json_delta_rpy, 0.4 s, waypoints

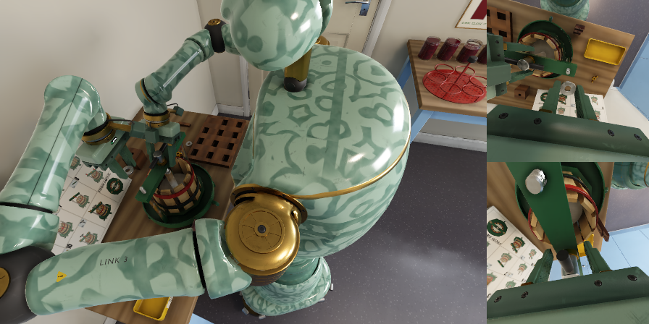R 414 4 1044, -1 41 -91, -100 -2 0, 56. L 414 116 1156, 0 0 -100, -1 100 0, 27. Base. Camera 15 359 1628, 22 -56 -80, -96 -29 -6

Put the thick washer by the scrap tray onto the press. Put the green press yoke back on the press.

{"right": {"position": {"x": 0.1, "y": -12.1, "z": 27.2}}, "left": {"position": {"x": 0.2, "y": 0.1, "z": 0.2}, "grip": 0.15}, "base": {"forward": 0.1, "left": 0.0, "turn_left": 0.0}}
